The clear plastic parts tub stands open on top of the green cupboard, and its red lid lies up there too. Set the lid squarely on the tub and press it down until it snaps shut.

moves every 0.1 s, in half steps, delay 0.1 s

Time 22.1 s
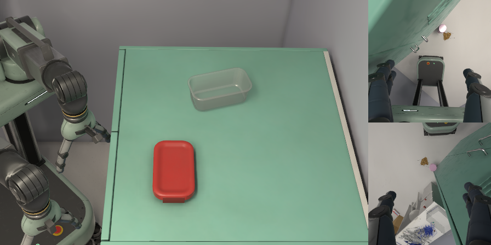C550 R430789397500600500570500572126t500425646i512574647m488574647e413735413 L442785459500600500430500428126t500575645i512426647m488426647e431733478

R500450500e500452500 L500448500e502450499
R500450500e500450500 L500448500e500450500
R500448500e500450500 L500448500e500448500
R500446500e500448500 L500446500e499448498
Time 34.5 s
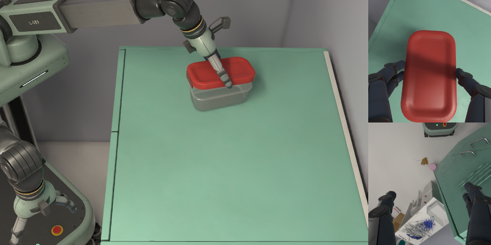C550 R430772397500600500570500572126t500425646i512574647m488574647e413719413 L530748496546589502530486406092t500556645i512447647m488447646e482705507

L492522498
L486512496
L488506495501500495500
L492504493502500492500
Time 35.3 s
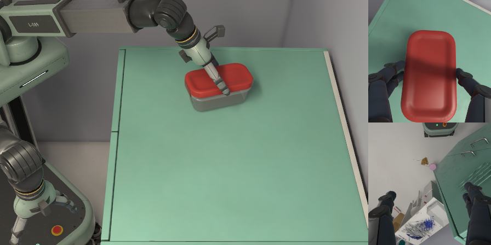C550 R430772397500600500570500572126t500425646i512574647m488574647e413719413 L528752494551586503529486405092t500556645i512447647m488447646e478710504

L502512492522500506500
L500512493523500508500
L500508496517500506500
hold
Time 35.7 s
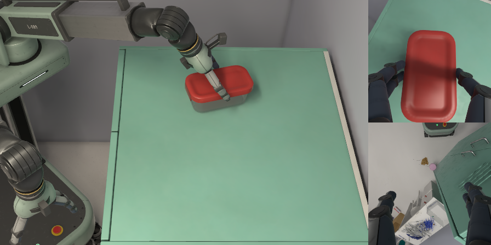C550 R430772397500600500570500572126t500425646i512574647m488574647e413719413 L529755493548587513530499404092t500556645i512447647m488447646e480711498

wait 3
Lt500491501i500507501m500508501
Lt500499500i500500501m500500501
Lt500502500i500498500m500498500
Lt500504500i500496500m500496500
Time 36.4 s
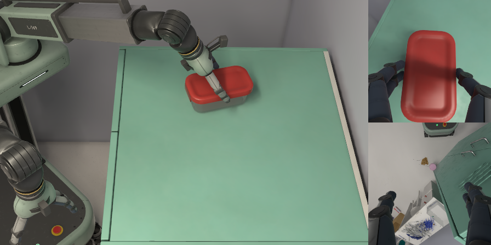C550 R430772397500600500570500572126t500425646i512574647m488574647e413719413 L529755493547587515530501404095t500558645i512445647m488445646e481712497

Lt500510500i500490500m500489500
Lt500510500i500489500m500489500
Lt500506500i500493500
Lt500501500i500497499m500498500
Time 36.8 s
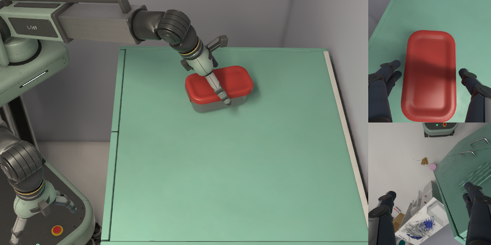C550 R430772397500600500570500572126t500425646i512574647m488574647e413719413 L529755493547587515530501404116t500568645i512435647m488435647e481711497

Lt500499500
hold
L500488500
L500468500
L500458500506500494500
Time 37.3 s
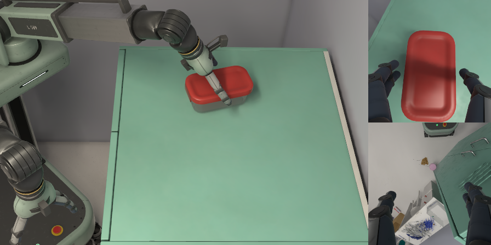C550 R430772397500600500570500572126t500425646i512574647m488574647e413719413 L529752493547587515530501404116t500567645i512434646m488434647e481710497

L503464498515502486500
L505478497519502484500
L503488498516502488500
L502494499
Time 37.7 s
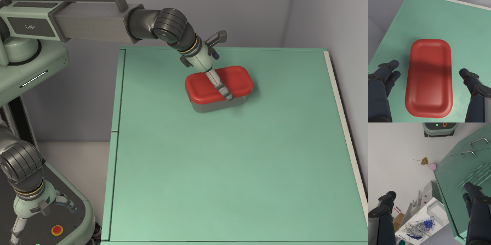C550 R430772397500600500570500572126t500425646i512574647m488574647e413719413 L530749493553582521529506404116t500567645i512434646m488434647e479709493

hold
Lt500488500i500513500m500512500
hold
Lt500490500i500512500m500512500
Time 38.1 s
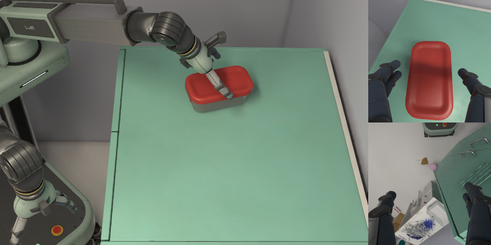C550 R430772397500600500570500572126t500425646i512574647m488574647e413719413 L530749493554581523529508405095t500557646i512445646m488445647e478709492

Lt500494500i500512500m500512500
Lt500496500i500513500m500512500
Lt500495500i500512500m500512500
Lt500493500i500505500m500505500
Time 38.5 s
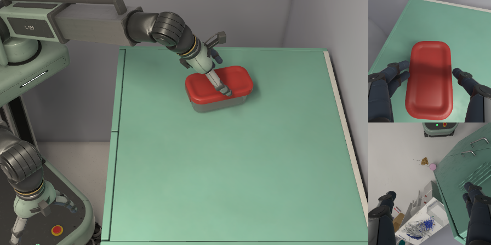C550 R430772397500600500570500572126t500425646i512574647m488574647e413719413 L530749493554581523529508405078t500552646i512457646m488457647e478709492

Lt500491500i500504500m500504500
Lt500491500i500502500
Lt500501500i500503500m500503500
Lt500496500i500506500m500507500
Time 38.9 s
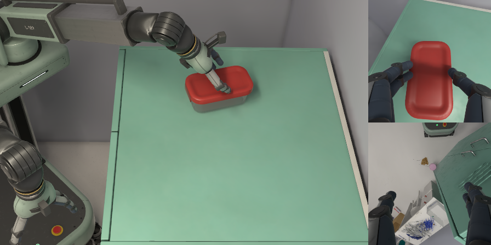C550 R430772397500600500570500572126t500425646i512574647m488574647e413719413 L530749493554581523529508405066t500544646i512461646m488460647e478709492

Lt500498500i500502500m500502500
Lt500490499i500505499m500505499
Lt500498500i500497500m500497500
Lm500497500
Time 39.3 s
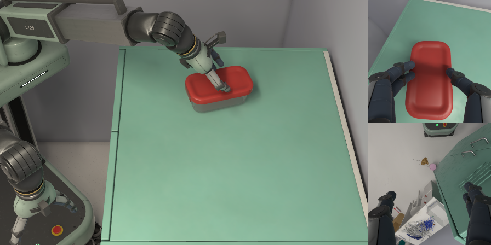C550 R430772397500600500570500572126t500425646i512574647m488574647e413719413 L530749493554581523529508405056t500538645i512465646m488465646e478709492

Lt500502500
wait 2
L500504500
L501508502497498499500
L501512502
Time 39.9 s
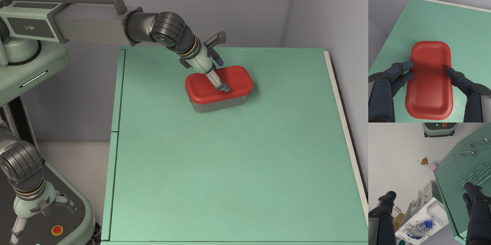C550 R430772397500600500570500572126t500425646i512574647m488574647e413719413 L530749493554581523529508405062t500540645i512461646m488461646e478710492

L501514502
L501514502500500500500
L504518502
L504524502
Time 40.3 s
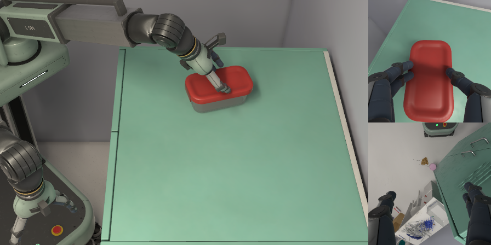C550 R430772397500600500570500572126t500425646i512574647m488574647e413719413 L530750493554581523529507405062t500540645i512461646m488462646e479711493

L505526501m500499501
R503500501
L505526501m500499502
Lt500499501
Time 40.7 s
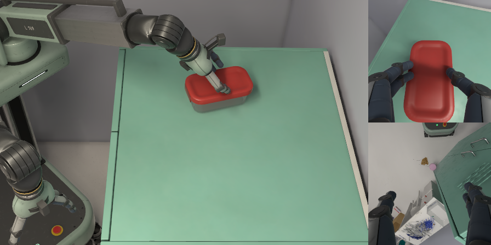C550 R429772397500600500570500572126t500425646i512574647m488574647e413719414 L530750493555581523529507405062t500541645i512461646m488462646e479711493

hold
Lm500498502
Lm500498502
L504516502
L501500502
L498480501t500512500i500488500m500484502
L497458502t500527499i500476500m500469500
L486432508t500537498i500471501m500463498
